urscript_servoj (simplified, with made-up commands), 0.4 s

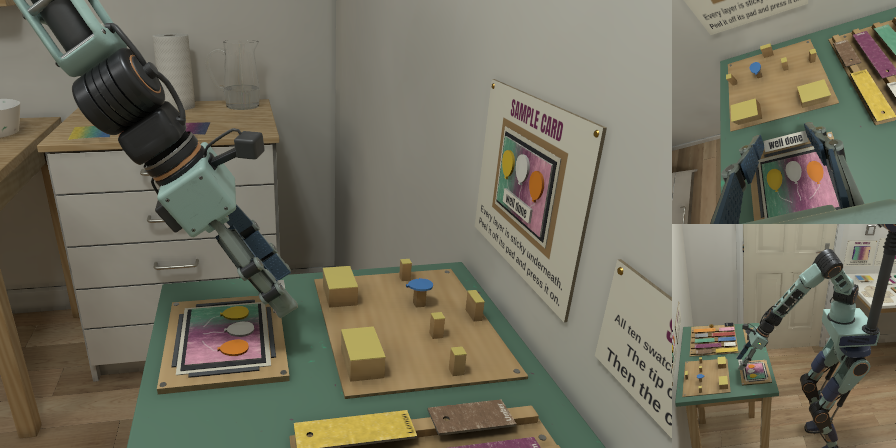R joints -52 47 -39 119 -53 -16 -96, 574 147 75, 54 3 -84, 4 -100 -1, 72. Torso joints 392. Camera 564 -470 428, 12 90 -41, 99 -13 1
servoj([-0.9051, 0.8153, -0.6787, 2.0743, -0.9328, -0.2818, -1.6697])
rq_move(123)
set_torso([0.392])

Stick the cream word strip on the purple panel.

servoj([-1.1762, 0.8589, -0.8430, 2.3283, -0.6740, -0.4407, -1.7873])
rq_move(125)
